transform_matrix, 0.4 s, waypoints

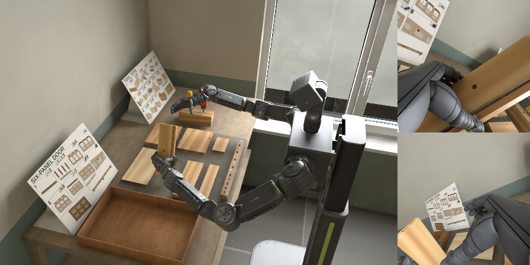R 667 -190 1062, -4 98 -19, 100 4 3, 81, tips 13 -11 103, 18 89 104, 3 89 105, -11 90 102, -24 88 85. L 667 52 967, 1 -98 -21, -100 -2 2, 74, tips 11 3 105, 17 -84 105, 3 -84 106, -11 -84 102, -23 -80 90. Base. Camera 132 1392 2134, 22 -78 -58, -96 -28 2
right matrix: -0.038 0.999 -0.037 0.667 0.188 0.044 0.981 -0.190 0.981 0.030 -0.190 1.062; gripper: 0.081; thumb: 0.013 -0.011 0.103; index: 0.018 0.089 0.104; middle: 0.003 0.089 0.105; ring: -0.011 0.090 0.102; little: -0.024 0.088 0.085
left matrix: 0.026 -1.000 0.010 0.667 -0.205 -0.016 -0.979 0.052 0.978 0.023 -0.205 0.967; gripper: 0.074; thumb: 0.011 0.003 0.105; index: 0.017 -0.084 0.105; middle: 0.003 -0.084 0.106; ring: -0.011 -0.084 0.102; little: -0.023 -0.080 0.090
base: 0.000 0.000 0.000

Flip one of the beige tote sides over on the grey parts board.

right matrix: -0.115 0.991 -0.069 0.667 0.502 0.118 0.857 -0.191 0.857 0.064 -0.511 1.063; thumb: 0.012 -0.010 0.103; middle: 0.003 0.090 0.105; ring: -0.011 0.089 0.102; little: -0.024 0.089 0.086
left matrix: 0.025 -1.000 0.010 0.666 -0.511 -0.021 -0.859 0.060 0.859 0.017 -0.511 0.951; gripper: 0.060; thumb: 0.014 -0.056 0.092; index: 0.017 -0.048 0.105; middle: 0.003 -0.064 0.104; ring: -0.010 -0.073 0.103; little: -0.024 -0.080 0.090
